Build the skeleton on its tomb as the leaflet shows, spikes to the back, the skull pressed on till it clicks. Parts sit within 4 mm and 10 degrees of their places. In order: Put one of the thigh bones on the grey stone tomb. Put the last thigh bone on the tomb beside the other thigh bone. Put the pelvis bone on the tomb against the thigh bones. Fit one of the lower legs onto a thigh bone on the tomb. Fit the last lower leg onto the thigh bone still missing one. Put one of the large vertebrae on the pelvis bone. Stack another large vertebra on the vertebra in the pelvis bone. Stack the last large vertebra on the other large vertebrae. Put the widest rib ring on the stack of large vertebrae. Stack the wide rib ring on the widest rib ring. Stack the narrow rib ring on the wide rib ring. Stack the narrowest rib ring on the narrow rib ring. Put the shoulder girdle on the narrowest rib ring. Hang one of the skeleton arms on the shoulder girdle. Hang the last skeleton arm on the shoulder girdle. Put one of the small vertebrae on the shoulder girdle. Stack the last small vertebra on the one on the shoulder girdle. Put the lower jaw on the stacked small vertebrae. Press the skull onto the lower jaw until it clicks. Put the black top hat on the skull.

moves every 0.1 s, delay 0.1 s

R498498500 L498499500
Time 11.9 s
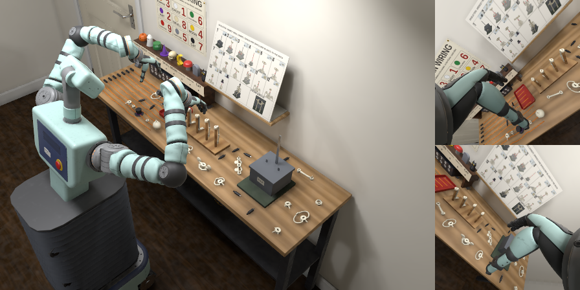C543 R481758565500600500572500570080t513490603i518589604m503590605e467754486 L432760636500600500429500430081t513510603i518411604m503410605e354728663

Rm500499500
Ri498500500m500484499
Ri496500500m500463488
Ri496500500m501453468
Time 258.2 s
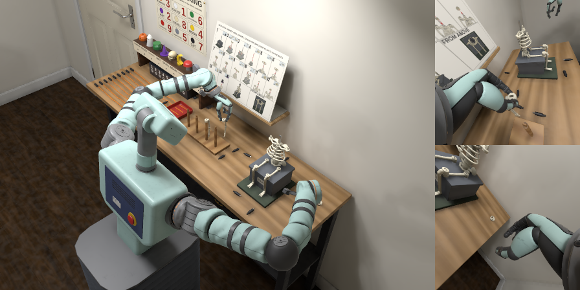C543 R590804493499600500562500579014t512521604i513559605m505537562e547748407 L513804617497591460400499507005t513474605i513450606m505463555e423773615

L517490483500482499500
L517491484500483499500
L517491484500483500500
L516491483500483500500
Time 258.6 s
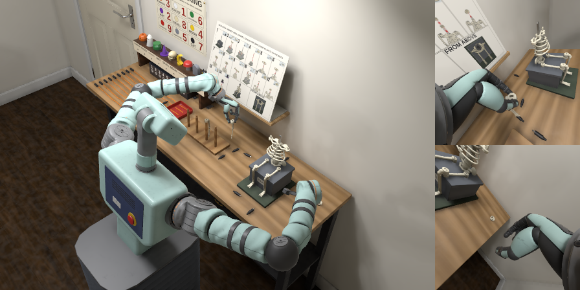C543 R590804493499600500562500579014t512521604i513559605m505537562e547748407 L523800608509591460403499476005t513474605i513450606m505463555e424767615

L516492483500482500500
L516492483500482500500e514484497
L516491483500483500500e517483495
L516491483500483500500
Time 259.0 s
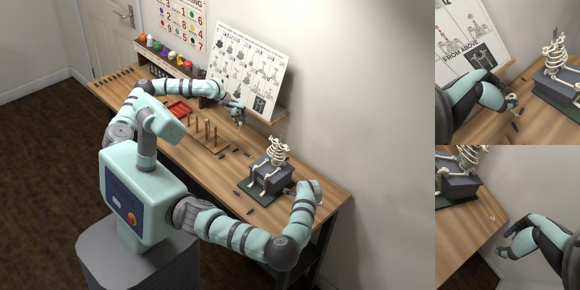C543 R590804493499600500562500579014t512521604i513559605m505537562e547748407 L530797602518591464411499454005t513474605i513450606m505463555e427762614

R499498500 L516491482500482500500
L517492481500482500500
L518491482500483499500
L518491482500483499500
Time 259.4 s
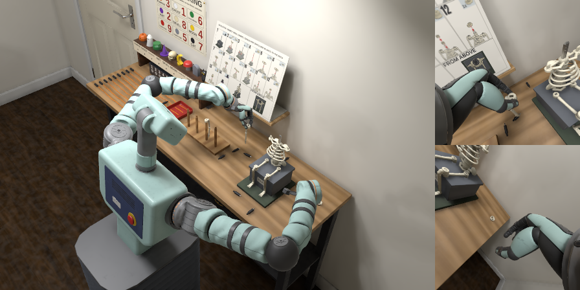C543 R590804493499600500562500579014t512521604i513559605m505537562e547748408 L538794594526592469427498432005t513474605i513450606m505463555e437756610

L518491481500482500500
L519490480500482500500
L519490481500483500500
L518491482500485500500
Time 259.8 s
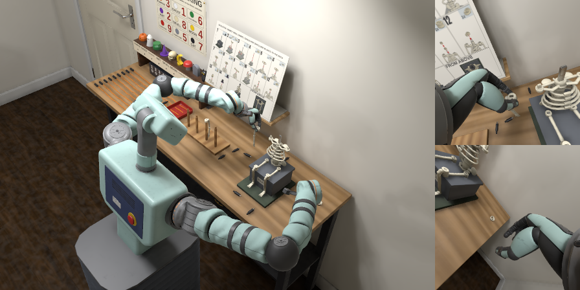C543 R590804493499600500562500579014t512521604i513559605m505537562e547748408 L548790586534591477447499415005t513474605i513450606m505463555e450750603

L514492485500489500500
L508494489500493500500
L503496495501496499500
hold
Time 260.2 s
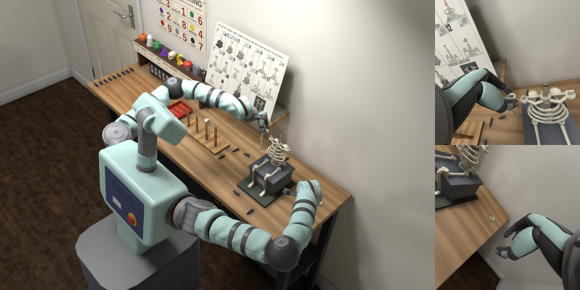C543 R590804493499600500562500579014t512521604i513559605m505537562e547748408 L555788580537592484463498407005t513474605i513450606m505463555e460746594

L498499500
hold
hold
hold
hold
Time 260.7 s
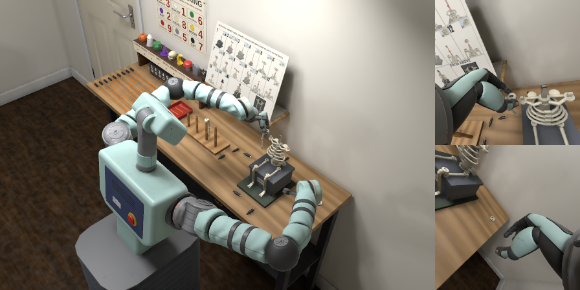C543 R590804493499600500562500579014t512521604i513559605m505537562e547748408 L555787579538591485464499407005t513474605i513450606m505463555e461746594

L499499501
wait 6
L498498500
hold
L501498499
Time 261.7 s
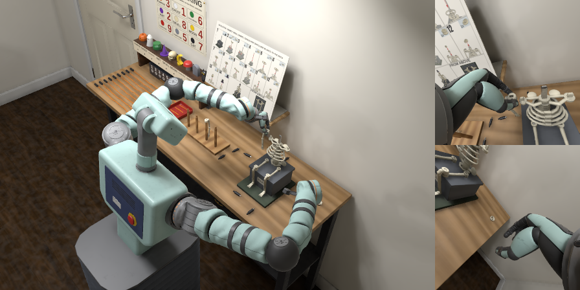C543 R590804493499600500562500579014t512521604i513559605m505537562e547748408 L555788580538591485464499407005t513474605i513450606m505463555e461746594

L506499497
L508500496501501500500t499492498m500499499
L507502496502501500500
L504503498
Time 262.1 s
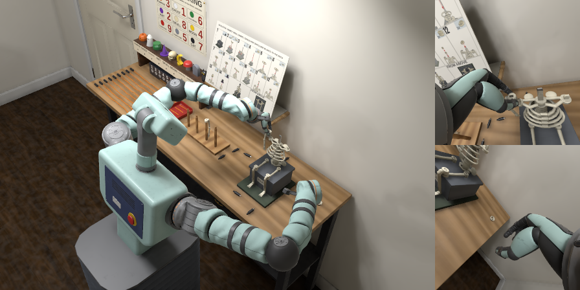C543 R590804493499600500562500579014t512521604i513559605m505537562e547748408 L558788579537592485464500407005t513474605i513450606m505463554e463747592

L500504499
L498504500
L498503500t502492498
L498503500
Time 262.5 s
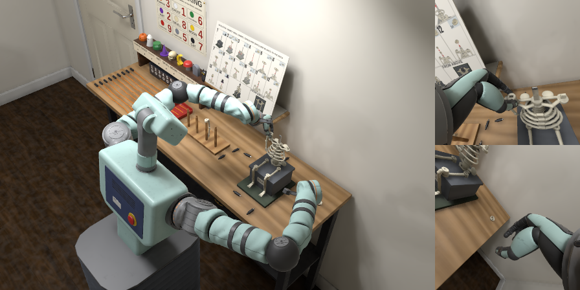C543 R590804493499600500562500579014t512521604i513559605m505537562e547748408 L559790578537592486463501407006t511474604i513450606m505462554e464748591

L498503500
L499502500
hold
hold
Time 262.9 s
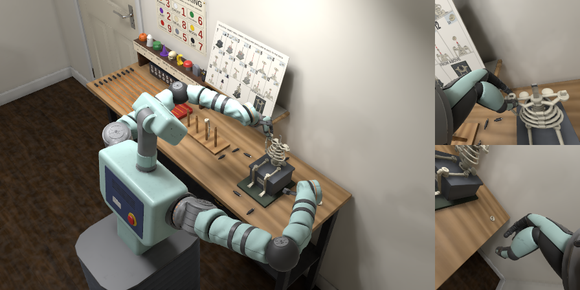C543 R590804493499600500562500579014t512521604i513559605m505537562e547748408 L560792578537592486463501407006t512474605i513450606m505462554e465750591

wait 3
L497498500
hold
L498498500
hold
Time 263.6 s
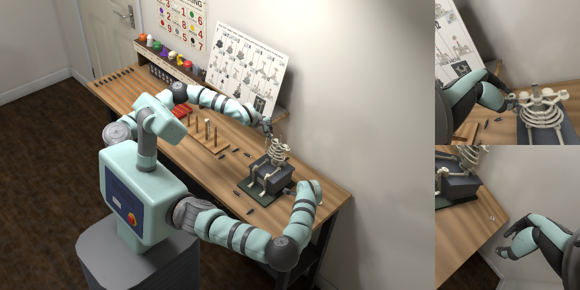C543 R590804493499600500562500579014t512521604i513559605m505537562e547748408 L559792578537592486464501407006t512474605i513450606m505462554e464749591

hold
L499500500
L499502501500499500500
L499501501500497500500
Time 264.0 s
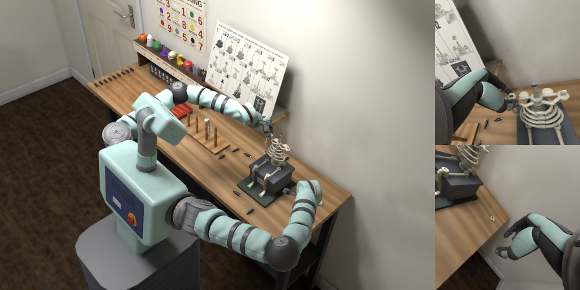C543 R590804493499600500562500579014t512521604i513559605m505537562e547748408 L559792578537592486463501407006t512474605i513450606m505462554e465750591

L498500500500495500500
L498499499500494500500
L498498499500494500500
L498498500500496500500
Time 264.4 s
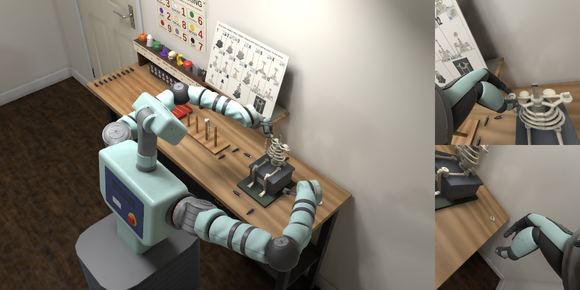C543 R590804493499600500562500579014t512521604i513559605m505537562e547748408 L560793578538592488470500405006t512474605i513450606m505462554e466749589

hold
hold
Lt501494498i501505498
Lt500498500i500502500
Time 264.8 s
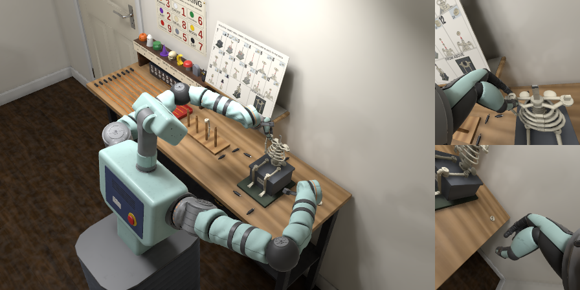C543 R590804493499600500562500579014t512521604i513559605m505537562e547748408 L560793578538592490473500404006t512474605i513450606m505462554e467749588

Lt500501500i500499500
Lt500501500i500499500
Lt500502500i500498500
Lt500502500i500498500
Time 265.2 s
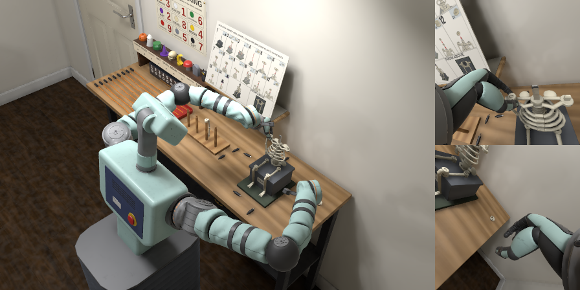C543 R590804493499600500562500579014t512521604i513559605m505537562e547748408 L560793578538592490473500404008t512476605i513449606m505462554e467749588

Lt500504500i499494500m500500501
Lt500502500m500502503
Li500497500m500501503
Lt500499500m500502504
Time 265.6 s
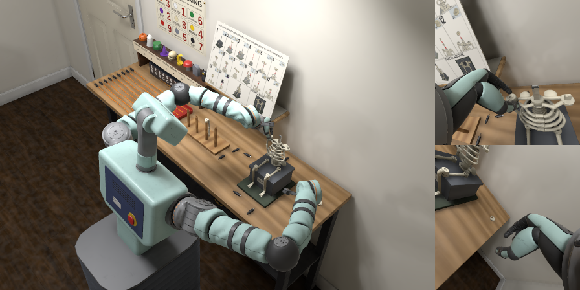C543 R590804493499600500562500579014t512521604i513559605m505537562e547748408 L560793578538592490473500404013t512479605i512444606m505463555e467749589

R497498500500499500500t500499500 L498497500m500500505
R491499503501496501500 L497491500i500500499
R484499505502493503500 L493485501501501500500m500499503
R478499507504490505500 L483484504501503501500
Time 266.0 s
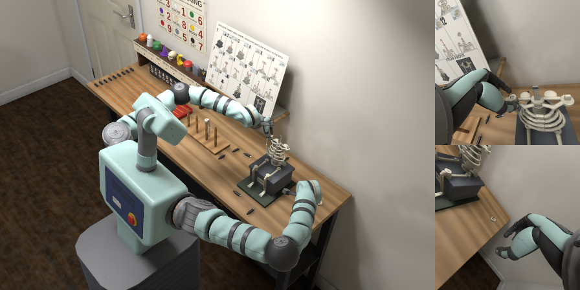C543 R588804494499600501560500580014t512520604i513559605m505537562e547748407 L559792578538592490473500404012t512478605i513443606m505464560e466748589

R473500509505487507500 L473486507500505503500m500500502
R472500510504486508500 L465490512501506504500
R473500510504487508500 L459495517501507504500
R477500508503489507500 L456500521501509504500e460496526
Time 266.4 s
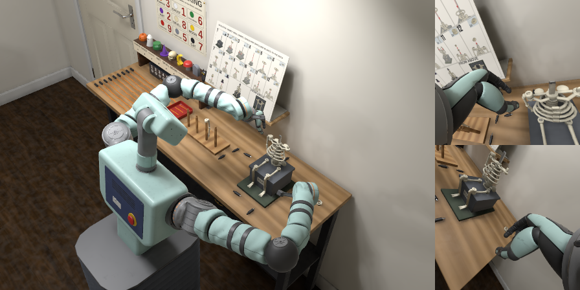C543 R576805498487599506542500591015t512520604i513559605m505537562e547748407 L547787583534593489466501406012t512478605i513443605m506464562e453744599

R483500505502492505500 L454503524502510505500e456499525
R491499503 L454505526502510506500
R496499501 L455507526502510506500
L456508527502510506500
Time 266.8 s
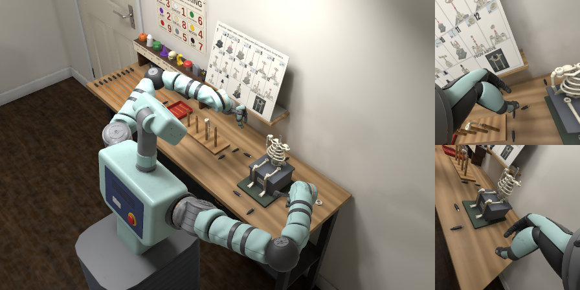C543 R570806501480598507533500594015t512520604i513559605m505537562e547749408 L529788592527595488454501411012t512478605i513443605m506464563e438744607

L456509527503510506500
L456509527503511506500
L456509527503511506500
L456509527503510505500
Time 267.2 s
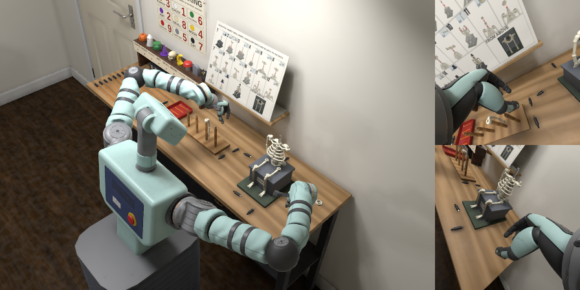C543 R570806501480598507533500594015t512520604i513559605m505537562e547749408 L510793604517598488440501420012t512478605i513443605m506464563e416747613

L456509527504510505500
L457509527504510505500
L457509527504510504500
L457509526504510504500
